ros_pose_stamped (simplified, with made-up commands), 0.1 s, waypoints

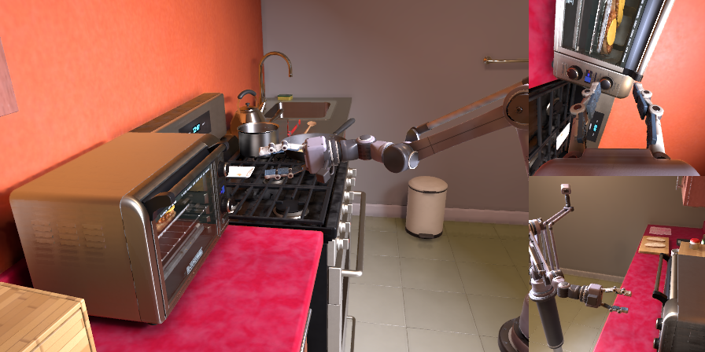R 564 -278 240, 99 9 -14, 11 27 96, 56. Camera 375 714 587, 19 -92 -35, -98 -18 -5
pose: {position: {x: 0.5645, y: -0.2777, z: 0.2398}, orientation: {x: 0.430, y: 0.621, z: 0.421, w: 0.502}}
gripper: {position: 0.0559}

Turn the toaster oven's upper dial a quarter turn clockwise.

pose: {position: {x: 0.6221, y: -0.3130, z: 0.2136}, orientation: {x: 0.402, y: 0.609, z: 0.365, w: 0.578}}
gripper: {position: 0.0553}
